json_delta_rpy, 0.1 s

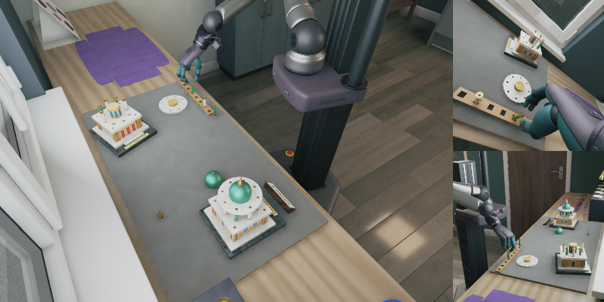R 456 -178 87, -1 0 -100, 99 17 0, 24, tips 15 27 124, 24 66 125, 7 66 125, -9 40 66, -22 39 59. Base. Camera 603 901 798, -18 -66 -73, -96 27 -1

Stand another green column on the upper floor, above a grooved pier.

{"arm": {"position": {"x": -0.1, "y": 0.3, "z": -4.8}, "grip": 0.23, "thumb": {"thumb_x": 0.0, "thumb_y": 2.1, "thumb_z": 0.0}, "index": {"index_x": 0.0, "index_y": -2.5, "index_z": 0.0}, "middle": {"middle_x": 0.0, "middle_y": -2.5, "middle_z": 0.0}}}
